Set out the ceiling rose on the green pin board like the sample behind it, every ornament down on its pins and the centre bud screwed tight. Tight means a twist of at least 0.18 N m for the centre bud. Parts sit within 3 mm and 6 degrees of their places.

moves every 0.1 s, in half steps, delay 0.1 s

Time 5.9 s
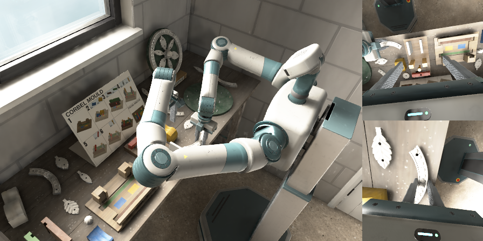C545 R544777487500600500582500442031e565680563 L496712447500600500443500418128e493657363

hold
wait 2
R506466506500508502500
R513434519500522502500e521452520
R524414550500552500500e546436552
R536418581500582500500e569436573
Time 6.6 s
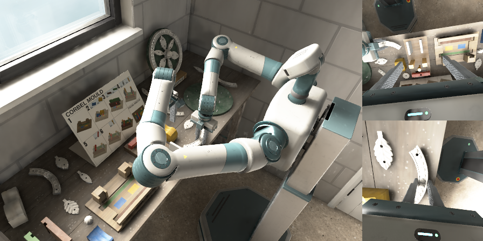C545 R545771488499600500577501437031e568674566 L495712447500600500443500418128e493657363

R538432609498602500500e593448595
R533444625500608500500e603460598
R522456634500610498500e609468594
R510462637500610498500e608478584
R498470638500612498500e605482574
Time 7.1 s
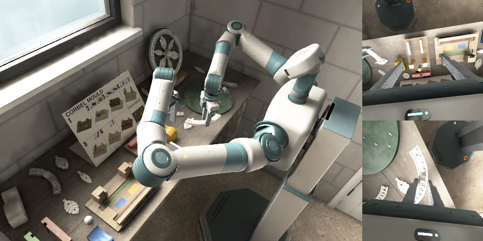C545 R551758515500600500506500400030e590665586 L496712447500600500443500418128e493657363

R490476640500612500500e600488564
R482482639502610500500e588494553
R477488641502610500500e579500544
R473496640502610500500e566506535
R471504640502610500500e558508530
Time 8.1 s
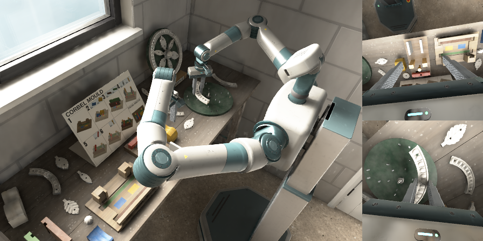C545 R541758570501600499400501492030e616668602 L496712447500600500443500418128e493657363

R472536628502604502500e500530506
R478538611502586502500e494532504
R483538587502562500500e488532501
R490528551502534500500e488524499
Re490510497
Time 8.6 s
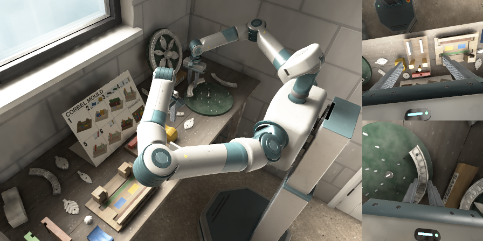C545 R535767594500600499416501554030e616674603 L496712447500600500443500418128e493657363

hold
R500496500
hold
hold
R498508498
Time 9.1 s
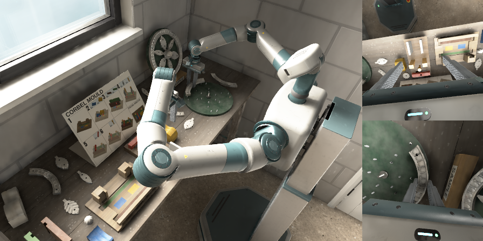C545 R535768596500600500417500557030e616673603 L496712447500600500443500418128e493657363

R496516496
R496522496
R500522498
R502520498
R502522500
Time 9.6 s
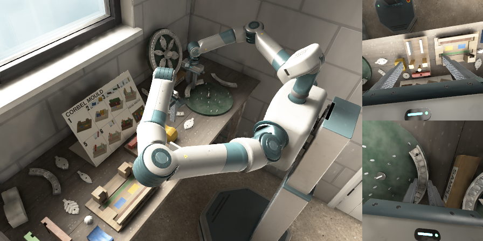C545 R534771595501600500417501556031e614676603 L496712447500600500443500418128e493657363

R502518500
hold
hold
R502496500
R502480500
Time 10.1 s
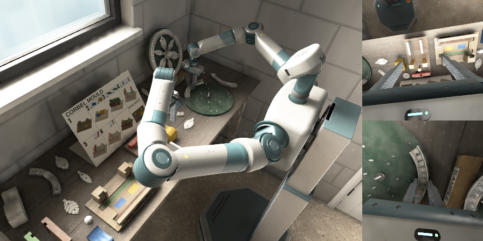C545 R534772595501600499417501556031e614676603 L496712447500600500443500418128e493657363

R502472500
R502468500
R502476500
hold
hold
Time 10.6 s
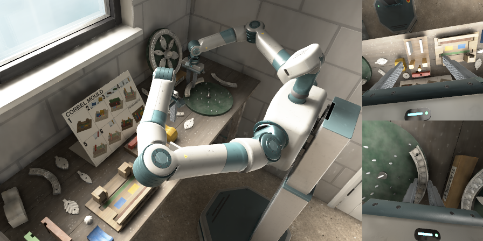C545 R534768595500600500417500556031e615674603 L496712447500600500443500418128e493657363

hold
hold
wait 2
R502498496
hold
hold
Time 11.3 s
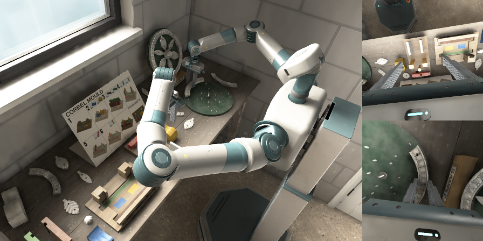C545 R534768595500600500417500556031e615674603 L496712447500600500443500418128e493657363

hold
R504506500
R504514500
R504522502
R502524500
R502522500
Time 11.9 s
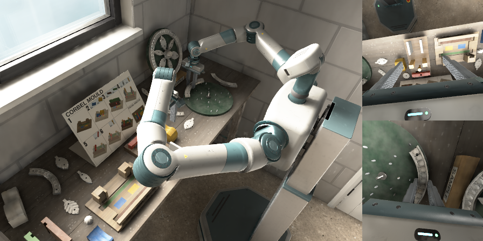C545 R534771595500600500417501556031e615676603 L496712447500600500443500418128e493657363

R502518500
R502510500
R502508500502500502500
hold
hold
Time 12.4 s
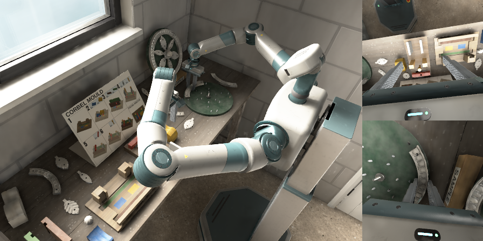C545 R534773595500600499418500557031e615677603 L496712447500600500443500418128e493657363

hold
R502502500502500500511
hold
hold
hold
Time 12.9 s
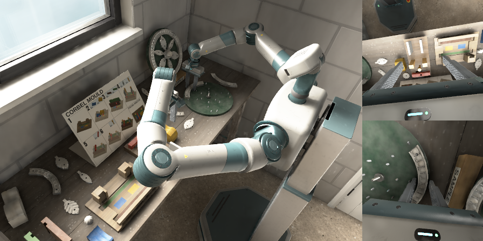C545 R534774595500600500418500557042e615677603 L496712447500600500443500418128e493657363

R502492500500502500500
R500460500500510500500
R502424504500524500503e506460496
R506412531500552500500e512452497
R513426561500578500500
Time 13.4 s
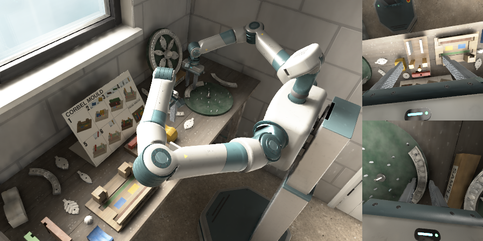C545 R534767596500600500422500563045e616672603 L496712447500600500443500418128e493657363

R523458598500596500500
R529484621500602500504
R536500633500604500500
R540508635500604500503
R544516634500604500500e506524506
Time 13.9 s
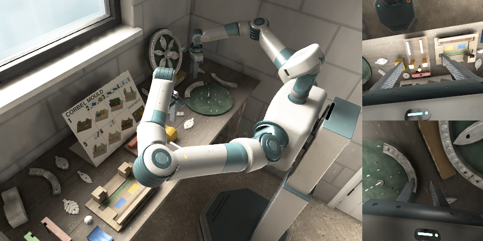C545 R539760618500600499481500598052e621672605 L496712447500600500443500418128e493658363

R546526630502604500500e498526504
R547530626502602500500
R545530618502596500500
R539526601502576500500
R530518580502552500503
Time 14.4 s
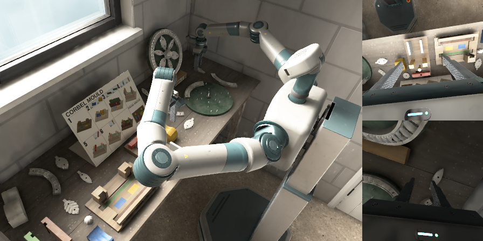C545 R548765645500600499553501585052e621678606 L496712447500600500443500418128e493657363

R517510547502528500500
hold
R504500504
hold
R502498498502500500500
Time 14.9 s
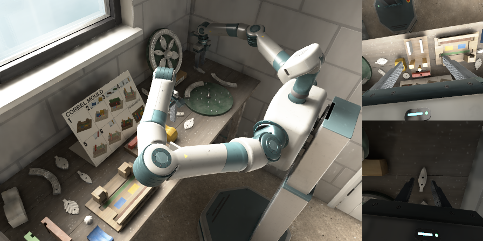C545 R551768653500600499567501574055e619681605 L496712447500600500443500418128e493657363

hold
hold
hold
hold
R502520498500498500500
R500544498500496500500
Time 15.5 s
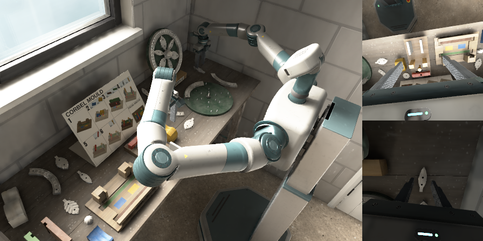C545 R551768653500600500567500574055e620681605 L496712447500600500443500418128e493657363

R500554498
R500548498
R502526498
R502512498
hold
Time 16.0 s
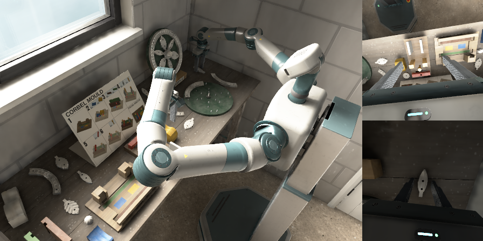C545 R551777653500600500566500575055e618686605 L496712447500600500443500418128e493657363

R502498498
hold
R502498498500500500460
R502498498500500500460
R502498498500500500460
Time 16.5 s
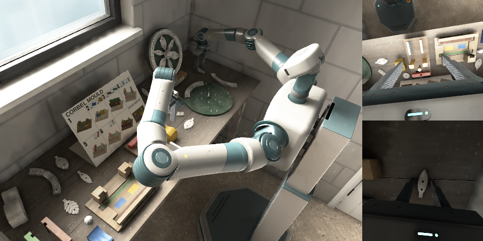C545 R551777653500600500566500575029e618686605 L496712447500600500443500418128e493657363

R502498498500500500490
R502498498500500500490
R502496498500500500490
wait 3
R502498498
hold
hold
R505466488500504500500
R508436475500512500500
R516420443500530500500
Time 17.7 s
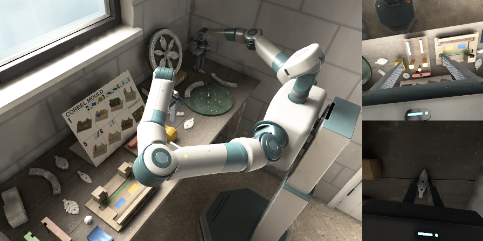C545 R551775653500600500567500574029e620683606 L496712447500600500443500418128e493657363

R525430408500546500500
R531448376500560500500
R535462356498566500500e577452510
R542482347498570500500
R546500343496572500500e562492509
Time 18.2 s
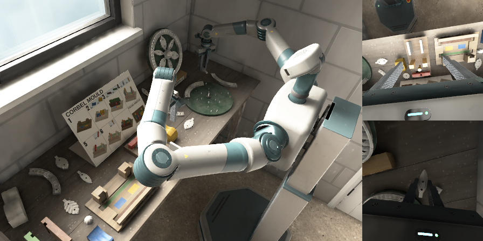C545 R556763631499600501589500546029e637670608 L496712447500600500443500418128e493657363

R544512347496570500500e548504508
R537518350496568500500
R524518367498556500500
R512520391498542500500
R506516426498526500500
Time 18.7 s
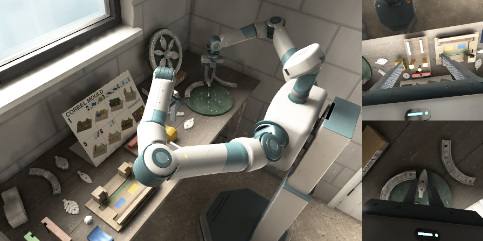C545 R563765601499600501600501500029e643669609 L496712447500600500443500418128e493657363

hold
hold
R502500496
hold
hold
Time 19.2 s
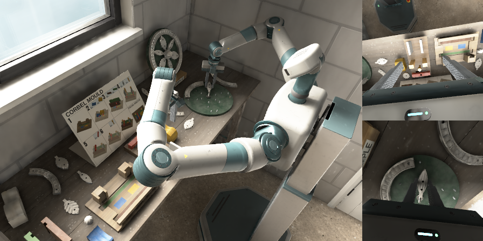C545 R563767594499600500600501492029e643670609 L496712447500600500443500418128e493657363

hold
hold
R500498500
hold
hold
R500500498
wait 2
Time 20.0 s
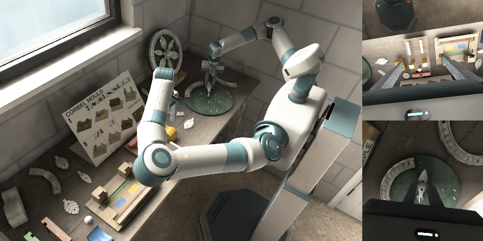C545 R563768594499600500600501492029e642670609 L496712447500600500443500418128e493657363

hold
R504506500
R504514500
R504522500
R502524498
R502522498
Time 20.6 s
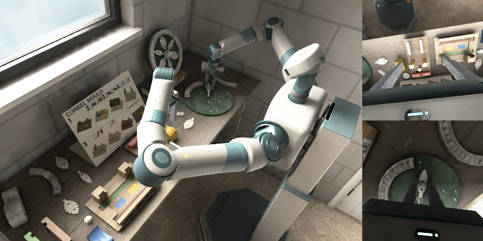C545 R563771594500600500600500492029e642672609 L496712447500600500443500418128e493657363

R502518498
hold
hold
hold
R502500500500500500512
hold
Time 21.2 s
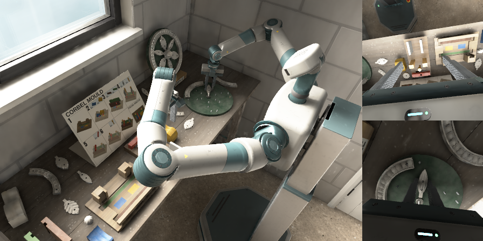C545 R563773594499600500600501492029e641673610 L496712447500600500443500418128e493657363

hold
hold
R500492498
R500462498
R498432500500500500506
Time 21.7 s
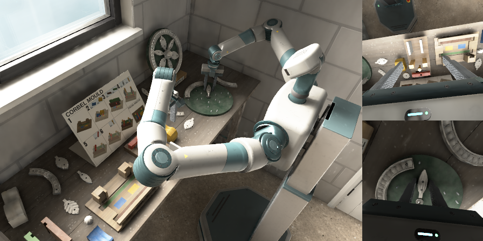C545 R563772594500600500600500492041e641672610 L496712447500600500443500418128e493657363

R491416509e499458492
R483422519e491462491
R485448519
R491474509
R498490504
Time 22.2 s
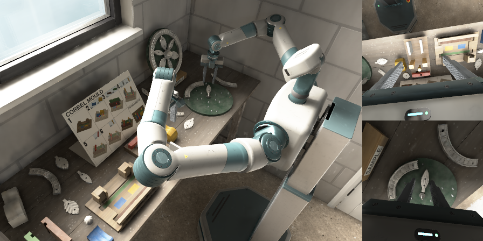C545 R561759597500600500600500492047e642666608 L496712447500600500443500418128e493658363

hold
hold
hold
B500502496
B502507485
B504515469
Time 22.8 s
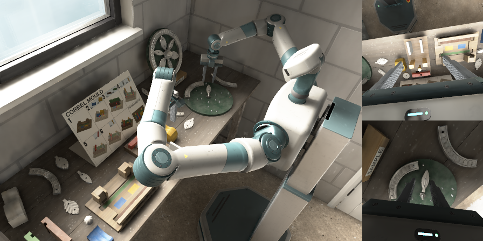C545 R562759598500600500600500491047e644666607 L496712448500600500443500418128e491658364

B506523453
B508529441
B509533434
B510534431
B510533431
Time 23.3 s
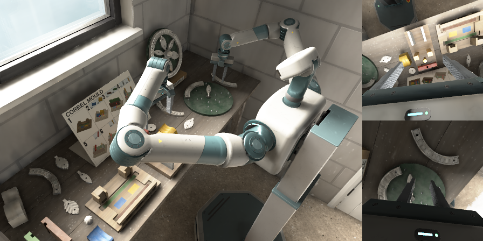C545 R581759600500600500596500472047e666666592 L487712466500600500428500431128e465658388

B509531436
B507526446
B505519460
B503511476
hold
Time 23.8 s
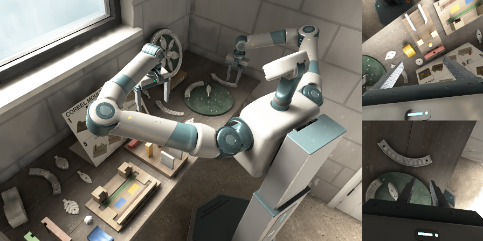C545 R601758599500600500589500453047e681666577 L482712486500600500416500446128e447657410

hold
hold
hold
hold
R485496517500468500500
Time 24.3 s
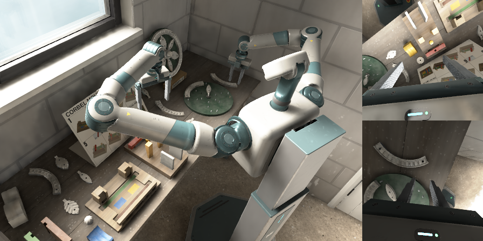C545 R602759599500600500588500453047e681666577 L483712487500600500415500447128e447657411

R471492536500434500500
R460488553500406498500
R455486559500394500500
R453490559500390500500e437512515
R457500559502388500500e437518515
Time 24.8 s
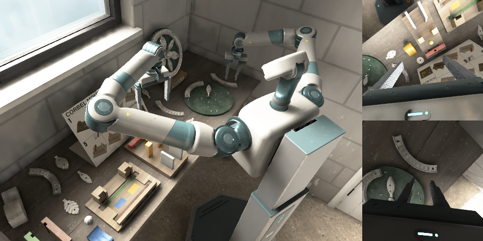C545 R595757608500600499600500504047e672668580 L483712487500600500415500447128e447658411

R462516557502388500500e441526514
R468534552502390500500e445536514
R477552540500406502500e453542513
R484560525500426502500e465542509
R493546512502454502500e479532506
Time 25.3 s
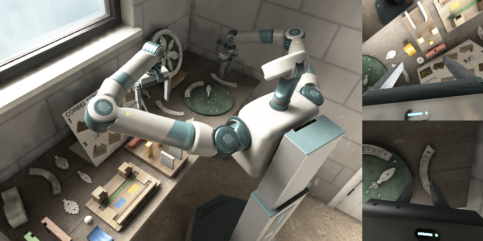C545 R588764619500600499566500576047e661675582 L483712487500600500415500447128e447658411

R498524504e492520503
hold
hold
R502498498500500500500
hold
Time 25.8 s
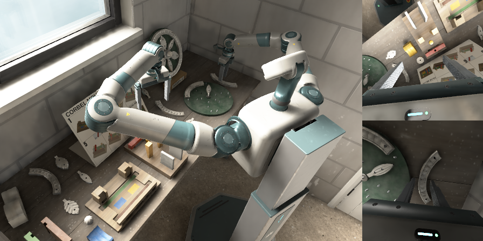C545 R587768620500600500558500582047e661677583 L483712487500600500415500447128e447657411

hold
R502522498
R502544498
R502554498
R502546498
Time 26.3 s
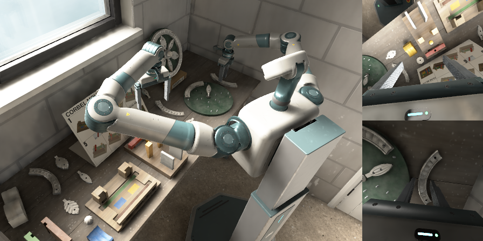C545 R587773620500600500558500582047e660680583 L483712487500600500415500447128e447657411

R502528498
hold
hold
hold
R502498498500500500460
